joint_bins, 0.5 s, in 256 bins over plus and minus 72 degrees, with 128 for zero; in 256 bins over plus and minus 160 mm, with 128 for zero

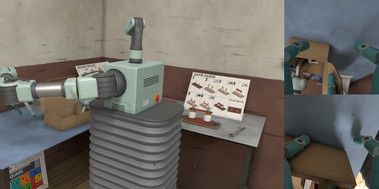R joints 79 34 -92 119 -139 107 73, 419 -125 20, 5 -2 -100, -93 36 -5, 100, tips 0 -58 147, 50 29 147, -50 30 147. L joints 82 38 -79 76 -103 96 41, 576 169 108, -5 -47 -88, 81 49 -31, 100, tips 0 58 146, 50 -29 147, -50 -29 147. Torso joints 336. Base. Camera -613 1065 590, 47 -85 -25, -87 -50 6

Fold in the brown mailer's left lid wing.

128 128 128 128 128 128 128 175 128 128 128 128 128 128 128 128 128 135 113 119 81 131 143 84 179 128 128 128 128 128 128 129 127 128 128 128 128 128
